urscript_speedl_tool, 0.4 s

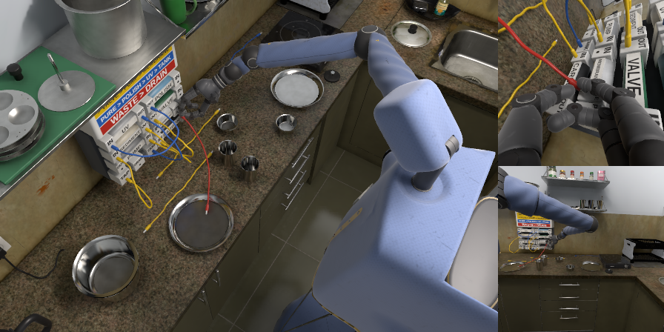R -262 1305 1128, -79 49 -38, -54 -84 4, 0, tips 0 -22 171, 15 2 173, -15 -28 116. Base. Camera 1502, 0 83 55, 100 0 0

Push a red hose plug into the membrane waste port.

speedl(in_tool([-0.005, 0.003, 0.002, 0.00, 0.00, 0.00]), a=5)
rq_move(255)
set_thumb([0.000, 0.055, -0.014])
set_index([0.000, 0.000, 0.000])
set_middle([0.000, 0.004, 0.000])
set_base([0.000, 0.000, 0.000])
